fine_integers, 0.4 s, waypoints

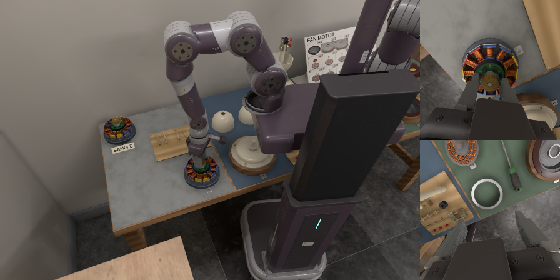R 232 -333 248, 0 0 -100, 0 -100 0, 94. L 46 407 94, 0 0 -100, 90 -44 0, 41. Base. Camera -665 403 967, 68 -3 -73, -8 -100 -3
23230,-33272,24761,-31412,0,15,9400,4648,40700,9369,-26661,-16543,1,4135,0,0,0

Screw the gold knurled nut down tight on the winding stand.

23296,-33276,24742,-31406,1,17,9400,4657,40677,9337,-16121,-26975,-36,4135,12,-15,-5
